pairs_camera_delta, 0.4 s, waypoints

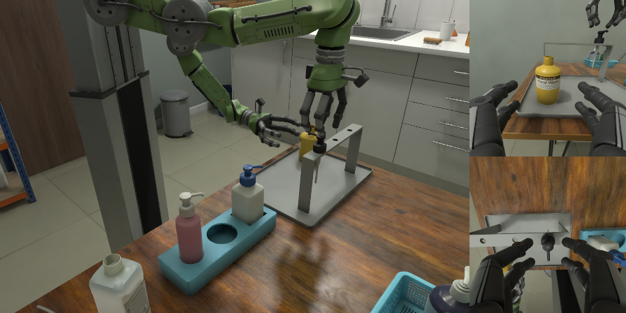R 207 -75 803, 2 88 48, -69 36 -63, 45, tips 19 -30 147, 18 31 147, -18 30 146, -18 -30 147. L 175 -75 1137, 73 38 -56, -68 36 -64, 96, tips 19 56 147, 18 -56 147, -18 -56 146, -18 56 147. Base. Camera 558, -2 -87 -48

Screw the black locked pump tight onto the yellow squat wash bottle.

R: position x=-1 y=+25 z=+12 grip=-11 thumb thumb_x=+0 thumb_y=+5 thumb_z=+0 index index_x=+0 index_y=-5 index_z=+0 middle middle_x=+0 middle_y=-5 middle_z=+0 ring ring_x=+0 ring_y=+6 ring_z=+0 | L: position x=+23 y=+12 z=-19 grip=-10 thumb thumb_x=-1 thumb_y=-5 thumb_z=+0 index index_x=+0 index_y=+5 index_z=+0 middle middle_x=+0 middle_y=+6 middle_z=+0 ring ring_x=+0 ring_y=-5 ring_z=+0 | base forward=+0 left=+0 turn_left=+0.0
